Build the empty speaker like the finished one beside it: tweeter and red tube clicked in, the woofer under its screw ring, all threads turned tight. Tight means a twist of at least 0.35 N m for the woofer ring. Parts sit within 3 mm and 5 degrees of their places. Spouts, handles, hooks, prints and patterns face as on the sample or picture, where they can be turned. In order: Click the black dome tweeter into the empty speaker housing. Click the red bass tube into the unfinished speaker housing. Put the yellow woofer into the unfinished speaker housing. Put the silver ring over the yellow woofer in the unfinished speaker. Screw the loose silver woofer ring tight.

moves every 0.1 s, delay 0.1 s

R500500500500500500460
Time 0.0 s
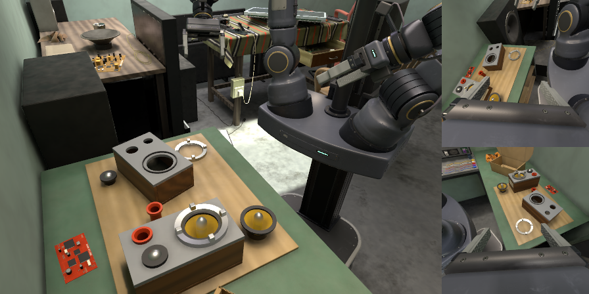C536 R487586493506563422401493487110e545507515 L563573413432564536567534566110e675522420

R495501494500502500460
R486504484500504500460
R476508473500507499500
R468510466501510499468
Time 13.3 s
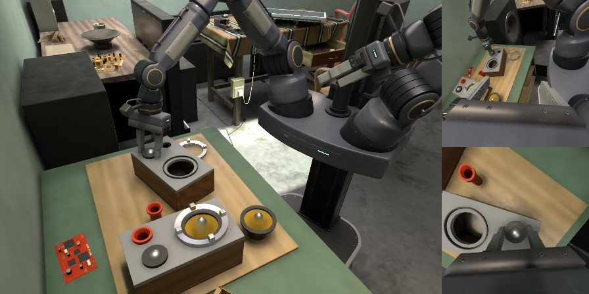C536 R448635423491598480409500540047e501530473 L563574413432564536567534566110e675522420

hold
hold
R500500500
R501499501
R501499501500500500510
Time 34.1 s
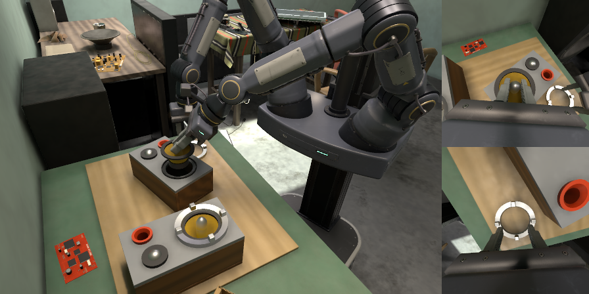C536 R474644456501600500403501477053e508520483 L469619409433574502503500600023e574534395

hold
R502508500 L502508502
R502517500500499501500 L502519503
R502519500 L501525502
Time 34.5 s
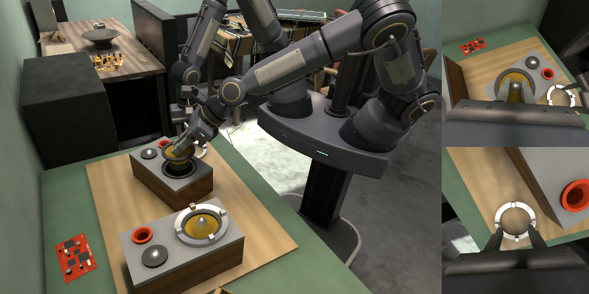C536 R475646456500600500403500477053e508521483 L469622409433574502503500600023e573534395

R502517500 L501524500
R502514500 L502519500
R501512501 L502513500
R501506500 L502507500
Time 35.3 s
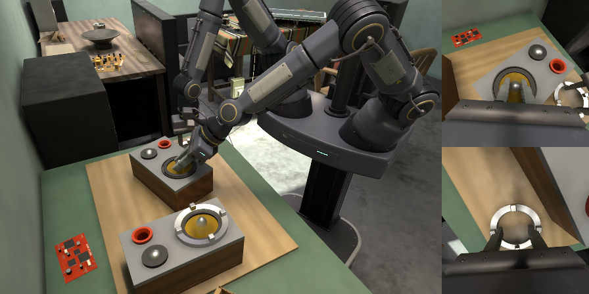C536 R475655456500600500403500476053e502526477 L469635409433574502503500600023e566538402

L502499500
R501499500500500500517 L502500500500500500511
hold
hold
hold
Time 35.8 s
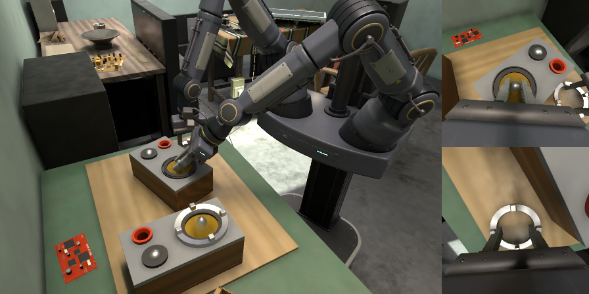C536 R475655456500600500403500476063e502526477 L469635409432574502503500600023e566538402

hold
hold
R501497500 L501498500
R501490500500497500500 L501489500
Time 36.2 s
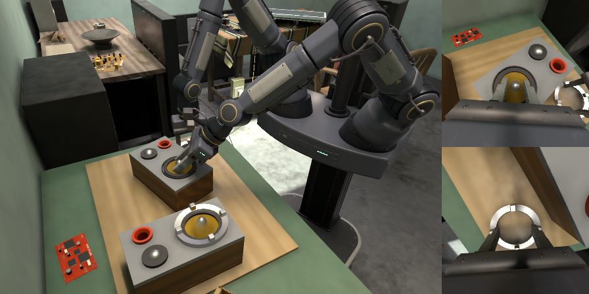C536 R475655456500600500403500476067e502526477 L469635409433574502503500600034e566538402

R501483500500493500500 L501479500500500501500
R502478500500488500500 L501470501500501504500
R501477501500485500500 L503466501500501507474
R501477500500483500500 L511468501500502510500
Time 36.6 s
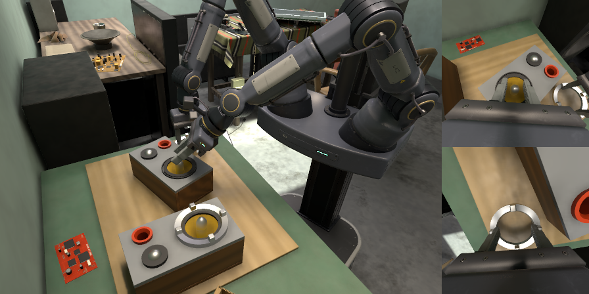C536 R475648456500600500407500463067e505522481 L469625409430571503504500600034e570535399

R501477500500482500500 L522473501501502513500e514469544
R501477500500482500500 L533484500501502514500e510475551
R501478499500483500500 L539495498501502515500
R501479497500482500500 L536510497501502515500
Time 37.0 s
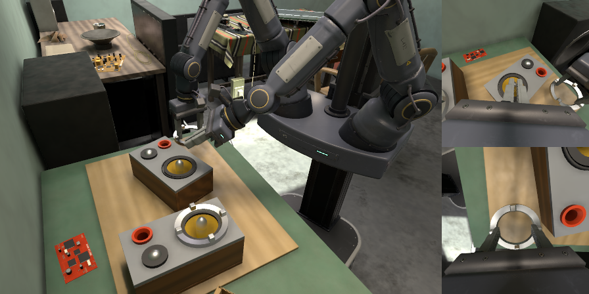C536 R475638457500600500420500440067e509518489 L480616410418557506507499600005e576523415

R501481495500482500500 L527520497500501515500
R500483493500482500500 L516522499500501512500
R500484491500482500500 L507520500500501509500
R501487488500482500500 L502512500
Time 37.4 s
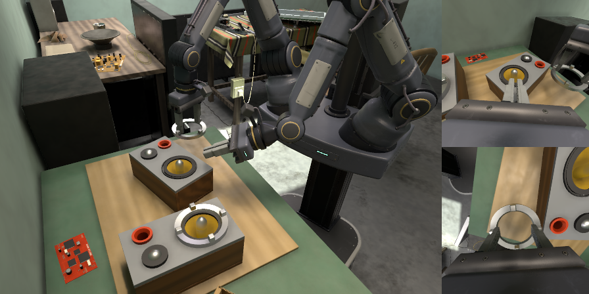C536 R475630454500600500439500421067e512516494 L489624408409540508509500600005e570527421

R501489485500482500500
R501491483500482500500
R500493481500482500500
R500495480500483500500
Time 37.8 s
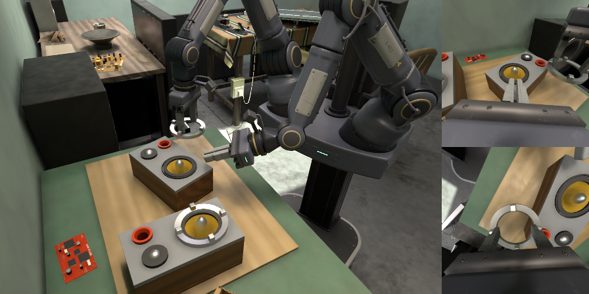C536 R474626447500600500463501407067e512516493 L489626408408538508509500600005e566531420

R500495478499483500500
R500495477499482500500
R500495478500482501500
R500496478500482501500
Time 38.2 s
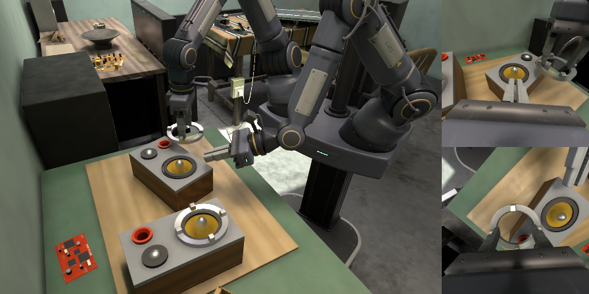C536 R473624438500600500489500401067e510518489 L489626408408538509509500600005e566531420

R500496478500482500500
R500496479500482500500
R500495478500482500500
R500495478500482500500
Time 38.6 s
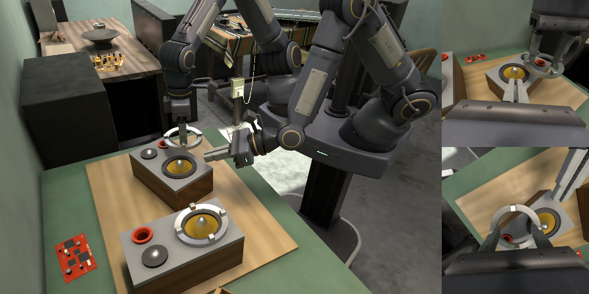C536 R473623428500600500517500401067e507520484 L489626408408538509509500600005e566531420

R500496478499482500500
R500496479499483500500
R500496479500482500500
R500497480500482500500e491510489
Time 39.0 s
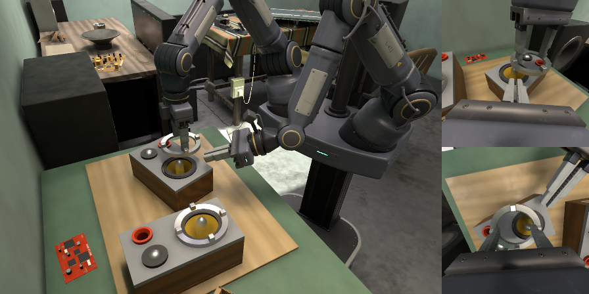C536 R472621419500600500543500410067e505524479 L489626408408538509509500600005e566531420

R500499481500483500500e491510490
R500502484500483501500
R501505487500483501500
R501507492499486500500
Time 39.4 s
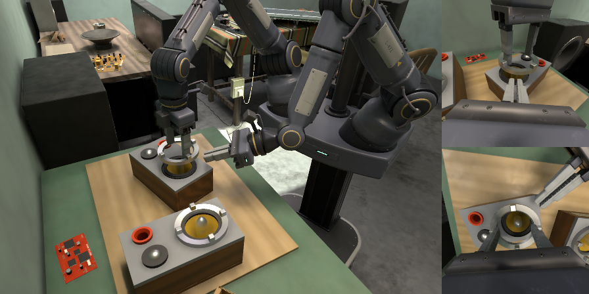C536 R471622411500600501565501424067e501528475 L489626408408538509509500600005e566531420

R501508497499490500500
R501505499500494500500
hold
hold
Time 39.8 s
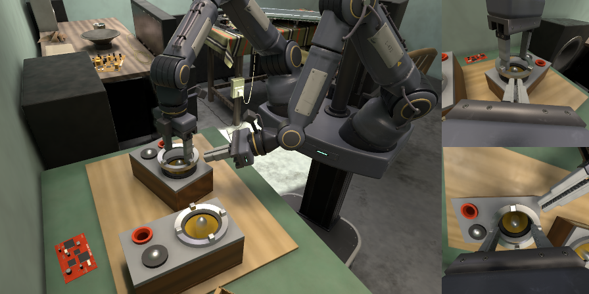C536 R471625409500600500575500434067e500530473 L489626408408538509509500600005e566531420

hold
R501507501
R500515501 L501500500
R500516501 L501506500
R501511501 L501512501
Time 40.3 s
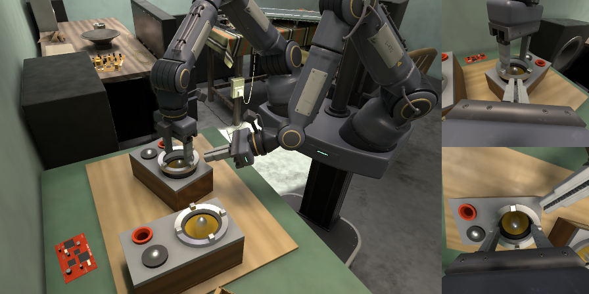C536 R471628409500600500575500434067e499531472 L489626408408538509509500600005e566531420

R502508501 L501513501
R502507500500502500500 L501512501500500501500
R501504500500511500500 L501510500
R501502500500522500500 L501508500
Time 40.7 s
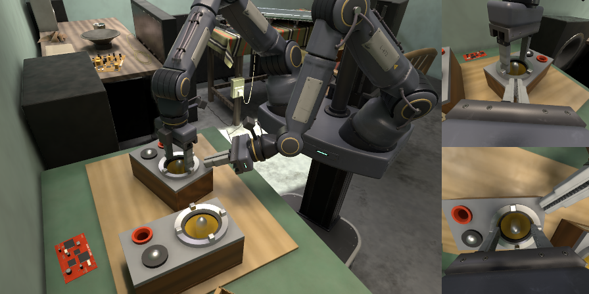C536 R471633409500600500574500433067e498533470 L489632409408537509509500600005e562535419

R501502500500534500500 L501507500
R501502500500545500500 L501507500
R501502500500549500500
R501502500500550500500
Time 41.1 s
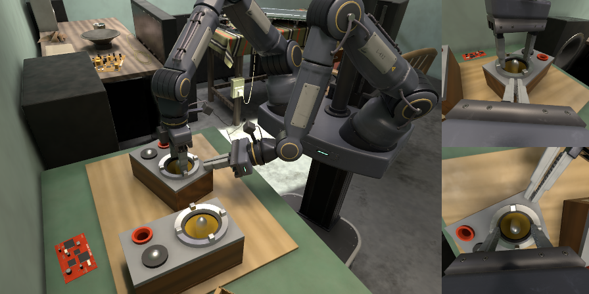C536 R471633409500600500535500406067e501531468 L489634409407535509510500600005e560538419

R501502501500550500500
R501502501500550500500
R501502501500550500500e509499491 L502507500500500497500
R501502501501549500500
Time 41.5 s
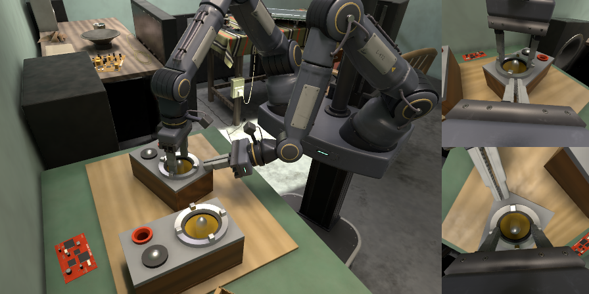C536 R471633409500600500463500407067e506530464 L489634409407535509509500600005e560538419

R501502501501550500500
R501502501501550500500
R501502501501550500500
R501502501501549500500
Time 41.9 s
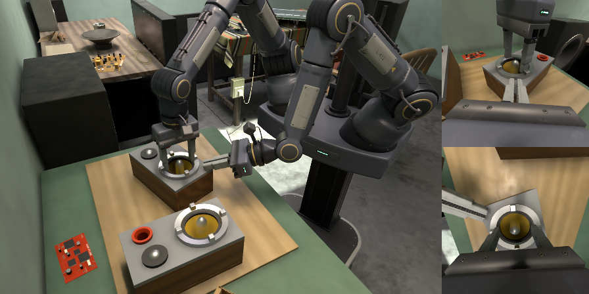C536 R471633409500600499410500457067e510529460 L489634409407535509510500600005e560538418

R501502501501550500500
R501502501501549500500
R501502501501540500500
R501502501501529500500
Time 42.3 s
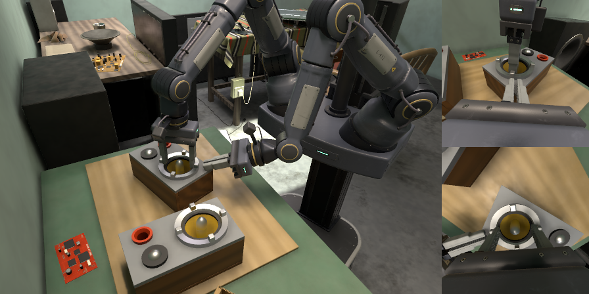C536 R471633409499600499404500528067e516529455 L489634409407535509510500600005e560538418

R501502501501516500500
hold
hold
R501502501501500500490
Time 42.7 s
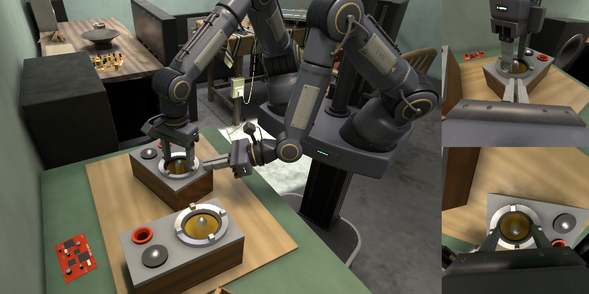C536 R471633409499600500415500552067e518529453 L489634409407535509510500600005e560538418

hold
hold
hold
R501500501500500500500
hold
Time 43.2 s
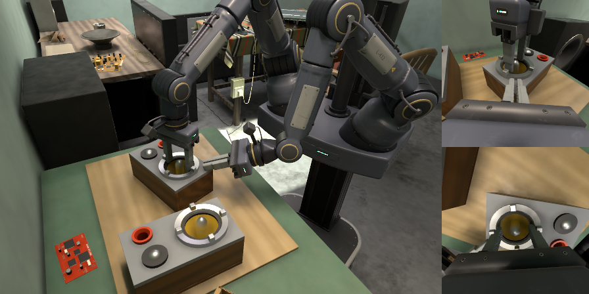C536 R471634409500600500415499552057e518529452 L489634408407535509510500600005e560538418

R501499500500499500500
R500500500500490500500
R500499500500478500500
R501499500500464500500 L503507501
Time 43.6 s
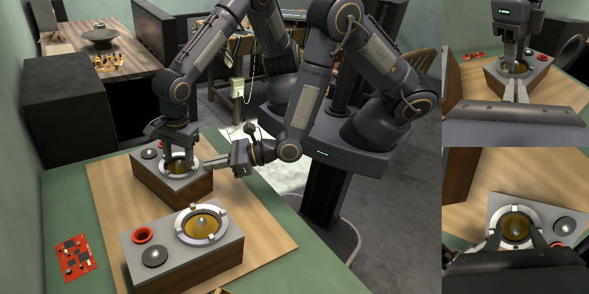C536 R471633409500600500410500543057e518529453 L489634408407535509510500600005e560538419

R501499500500453500500
R501499501500448500500
R501499501500448500500
R501499500500447500500
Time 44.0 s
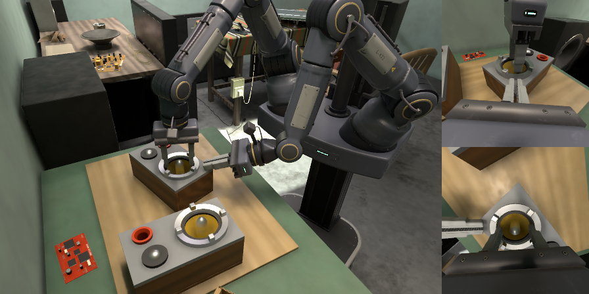C536 R471633409499600500403499475057e513529457 L489634409407535509510500600005e560538419

R501499500500448500500
R500499500500448500500
R501500501500449500500
R501500500500449500500
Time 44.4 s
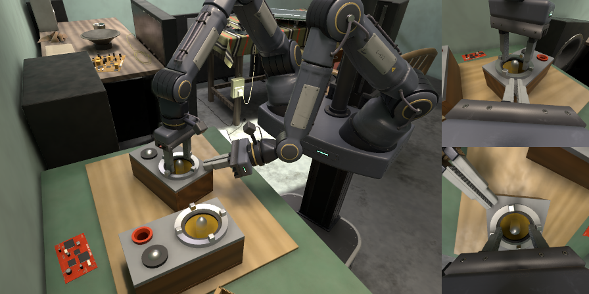C536 R471633409499600500450500413057e508529462 L489634409407535509510500600005e560538419

R501499500500448500500
R500499500500448500500
R501499500500447500500
R501499500500448500500
